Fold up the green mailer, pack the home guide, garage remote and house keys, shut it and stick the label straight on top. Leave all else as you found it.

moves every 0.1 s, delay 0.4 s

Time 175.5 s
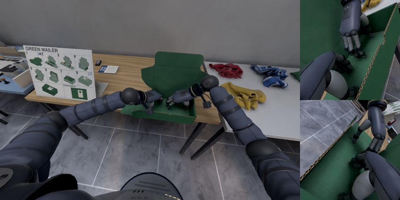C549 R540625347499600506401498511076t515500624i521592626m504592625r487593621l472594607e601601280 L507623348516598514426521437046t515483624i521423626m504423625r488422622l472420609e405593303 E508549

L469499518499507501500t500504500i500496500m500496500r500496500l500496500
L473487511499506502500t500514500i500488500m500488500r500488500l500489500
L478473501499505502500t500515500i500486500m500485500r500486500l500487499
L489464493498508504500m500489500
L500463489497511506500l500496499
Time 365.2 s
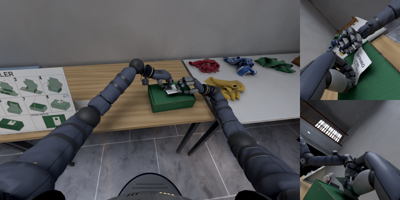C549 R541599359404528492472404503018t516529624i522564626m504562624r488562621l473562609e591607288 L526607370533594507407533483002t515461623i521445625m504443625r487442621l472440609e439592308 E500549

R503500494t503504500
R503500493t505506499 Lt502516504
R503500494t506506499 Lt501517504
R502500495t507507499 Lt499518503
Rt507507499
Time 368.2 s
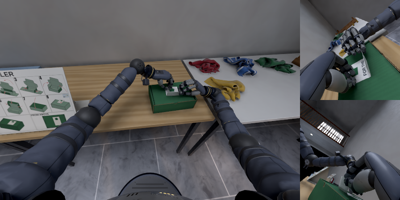C549 R543601356405528488472404502000t515538624i520548624m504550624r487551622l472553610e592607288 L526606370533594506407534484005t515462624i521443625m504443625r487442621l472440609e439592308 E500549

L497512503t494520503
Rt501512496 L497509503
L497504503
L497499503t494519503
Rm501498500 L497495502t495516502
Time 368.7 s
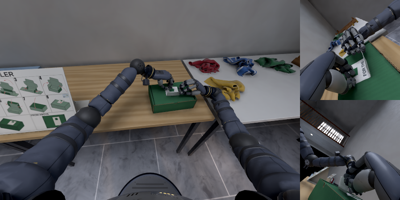C548 R543601356405528488472404502000t515539623i521548624m504549624r487551622l472553610e592607288 L526606370533594506407534484006t515463623i521443625m504443625r487442621l472440609e439592308 E500549

Rt501509497i500495498 L497491499500496501500t499520500i500490500m500490500r500490500l500492500
Rt502510496 L497488495499489502500t501519499i500486500m500487500r500491500l500491500
Ri500494498 L498485491499484503500t504502499m500488500r500490500l500491500
R500500500t502511496 L498485490499482503500t504492499r500493500l500492500
Rt501508497i499495498 L498485491499482503500t504488499e489496500
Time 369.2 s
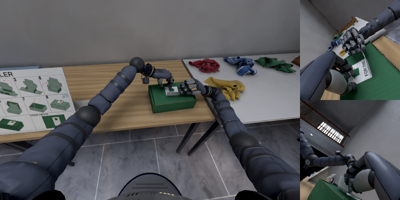C549 R544601356405528488472404502000t515540623i521549625m504550624r487551622l472553610e592607288 L526605370532595506407533483018t510476626i521443625m504442625r487442621l472440609e439591309 E500549

Rt501504499i499497499m500499500 L498486491498483503500t502492499r500498500
Rt500503500 L498488492498483502500
L501491492499482501500
L503494492499482500500
Rt501505498 L504496492498482499500
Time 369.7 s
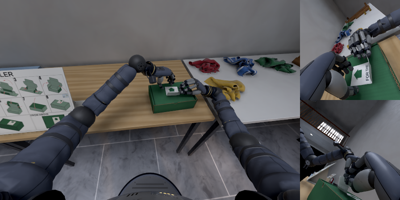C549 R544601356405528488472404502000t515541623i521549625m505549625r487551622l472553610e592606288 L524598366525596512413528458038t514481625i521429625m504429625r487429622l472427609e433591308 E500549

L505498492498482499500
L506499493498482498500
L507500493499483498500
L506500493499483498500
L506500492498483498500
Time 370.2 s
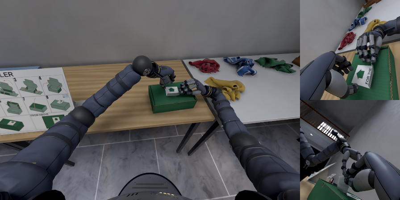C549 R544601356405528488472404502000t515540624i521550625m505549625r487551622l472553610e592606288 L524593362519597516431525432034t515478624i521429625m504429625r487429622l472426609e434591308 E500549

L506500493498482498500
L507500493499482498500
L507500493499482498500
L507501493498483498500e518496502
L507502493498483498500e514490505
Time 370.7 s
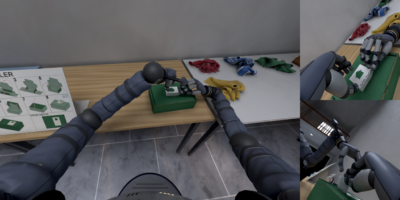C549 R544601356405528488472404502000t515540624i521550625m505549625r487551622l472553610e592606288 L527593358517597519458525413034t515478624i521429625m504429625r487429622l472426609e442594307 E500549

L507506495499483498500e512489505
L508513497499485498500e510491504
L506518500499490499500e505494503
L503517502499495500500e500497502
L501515503e496499501
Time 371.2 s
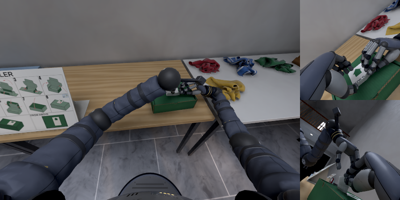C549 R544601356405528488472404502000t515540624i521550625m505549625r487551622l472553610e592606288 L531593355515596522489524403034t515478624i521429625m504429625r487429622l472426609e452593307 E500549

L500513503e494499501
L500510502e494499501
L499505502
hold
L500500500
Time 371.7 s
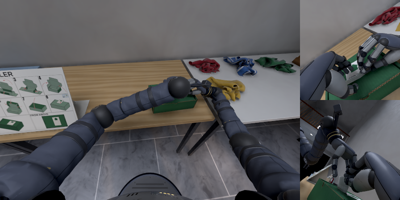C549 R544601356405528488472404502000t515540624i521550625m505549625r487551622l472553610e592606288 L533601355512597523506522403034t515478624i521429625m504429625r487429622l472426609e454590309 E500549

Lt500495500i500504500m500505500r500505500l500505500
hold
Lt500495500i500504500m500505500r500505500l500505500
Lt500496500i500504500m500505500r500505500l500505500
Lt500496500i500504500m500505500r500505500l500506500
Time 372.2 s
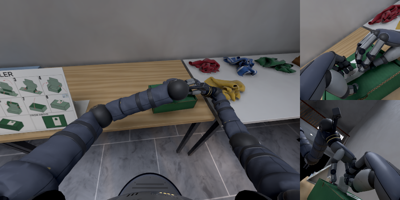C549 R544601356405528488472404502000t515540624i521550625m505549625r487551622l472553610e592606288 L533604355513597523505522403034t515478624i521429625m504429625r487429622l472426609e452590309 E500549

Lt500496500i500504500m500505500r500505500l501506500
Lt500496500i500504500m500505500r500505500l501506500
Lt500496500i500504500m500505500r500505500l500506500
Lt500496500i500504500m500506500r500505500l500505500
Lt500496500i500504500m500506500r500505500l500505500
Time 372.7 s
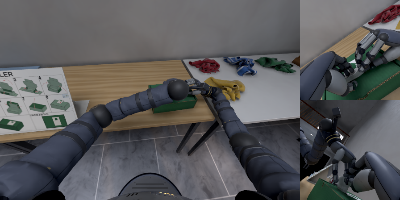C549 R544601356405528488472404502000t515540624i521550625m505549625r487551622l472553610e592606288 L533604355513597523505522403019t515471624i521435625m504437625r487437622l472435609e452590309 E500549

Lt500496500i500504500m500506500r500505500l500505500
Lt500495500i500504500m500505500r500505500l500504500
Lt500495500i500505500m500501499
Lt500495500i500505500
Lt500495500i500505500
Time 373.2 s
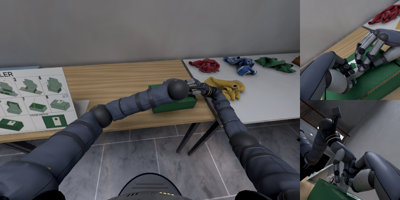C549 R544601356405528488472404502000t515540624i521550625m505549625r487551622l472553610e592606288 L533604355513597523505522403006t515465624i521441625m504446626r487445622l472444609e452590309 E500549

Lt500497498i500501499m500503499r500504500l500504500
Lt501492497i499503498m501505499
Lt501487494i499505497m501506498
Lt501486495r501502499
Lt501486495i500505498r501502499
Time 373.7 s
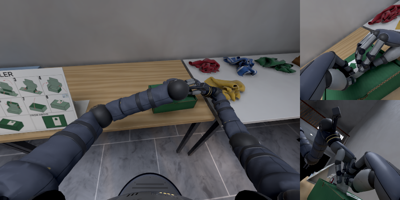C549 R544601356405528488472404503000t515539624i521549625m505549625r487551622l472553610e592606288 L533603355513597523505522403000t515460625i521447626m504446625r487449622l472447609e452590309 E500549

Lm500506497
hold
Rt501506498 Lt501486495i500506498
R504499500 Lt501485494r500502499
R508499500 Li499507497
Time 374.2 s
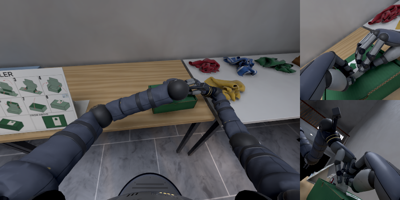C549 R544601356405528488472404502000t515540624i521549625m505549625r487551622l472553610e592606288 L533604355512597523505522403000t515459624i521447625m504448626r488452622l472451609e452590309 E500549

R511499501t501508498i500496498m500499499
R513499501t500509497i499495498
R514498501t500511496i499494497m500498498
R514498502500500499500 Lt496488495i500509496
R513496505502499493500t501506498i500498499m500502500r500503500l500503500 Lt494489496i500511496m500503499
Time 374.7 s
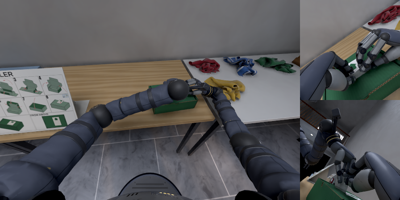C549 R545601356405528488472404502000t516540624i521550625m505549625r487551622l472553610e593606288 L534603355513596523505523403000t517458624i521447625m504448625r488454621l472451609e453590309 E500549

R506494507504498486500t501496500i500506500m499509501r500508500l499507500 Lt493495498i500508497m500501500
R504493509505497482500t500491501i500512501m499512501r501508499l500509500
R504493509504497482500t500490501i500512501m500511500r500509500l500506500 Lt493494497
R504494509504497482500i500507500m500506500r500505500l501505500e508475513
R504496509504497482500
